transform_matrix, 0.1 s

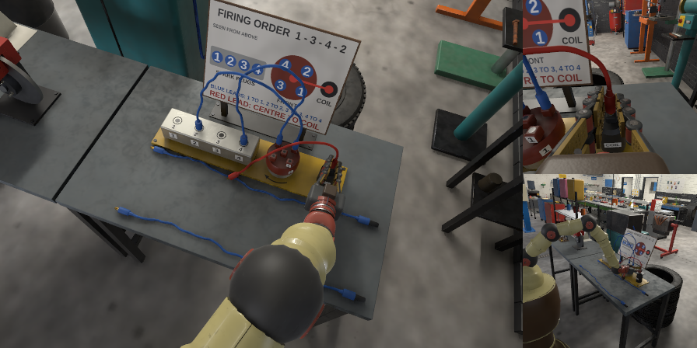R 879 -137 135, 95 6 -30, 6 -100 -2, 16. Base. Camera 323 -82 993, 46 13 -88, 39 -92 7
matrix: 0.298 0.058 0.953 0.879 0.001 -0.998 0.060 -0.137 0.955 -0.017 -0.298 0.135; gripper: 0.016
base: 0.000 0.000 0.000

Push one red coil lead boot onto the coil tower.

matrix: 0.315 0.058 0.947 0.876 0.001 -0.998 0.060 -0.137 0.949 -0.018 -0.315 0.121; gripper: 0.000
